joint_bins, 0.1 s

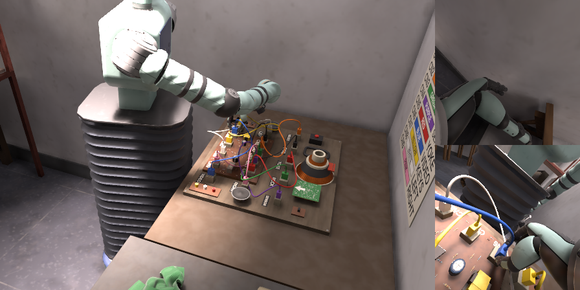R joints 64 3 -68 56 -125 118 40, 336 55 860, -8 -13 -99, -96 27 4, 11, tips 13 23 104, 14 56 105, 5 37 58. L joints -35 15 -38 54 26 93 100, 53 305 709, 94 1 34, -27 -61 74, 81, tips 13 10 103, 18 -89 104, 3 -90 105. Torso joints 320. Base. Camera 329 -1167 1613, -4 82 -56, 100 8 4

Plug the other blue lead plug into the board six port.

132 129 129 130 130 132 129 79 128 127 128 127 129 128 128 128 128 128 128 128 128 128 128 128 255 128 128 128 128 128 128 128 128 128 128 128 128 128
